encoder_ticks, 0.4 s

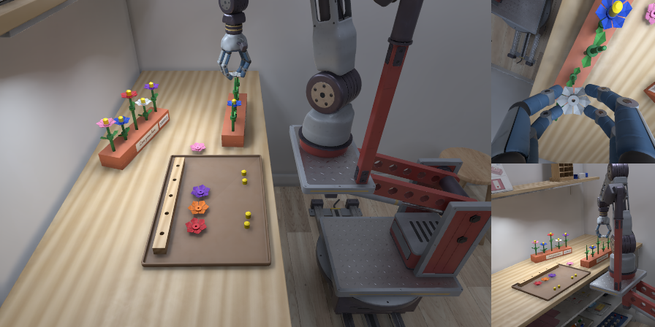R joints 43 10 123 0 47 -70, 602 -279 170, 0 0 -100, 89 45 0, 32, tips 18 -23 147, 18 25 146, -18 24 146, -18 -25 147. Torso joints 358. Base. Camera 576 927 658, -1 -80 -60, -100 1 1
2535,2158,3452,2048,2586,1254,32,18,-23,147,18,25,146,-18,24,146,-18,-25,147,358,0,0,2048

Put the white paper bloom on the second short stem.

2535,2166,3459,2046,2569,1256,28,18,-21,147,18,23,146,-18,24,146,-18,-24,147,358,0,0,2048
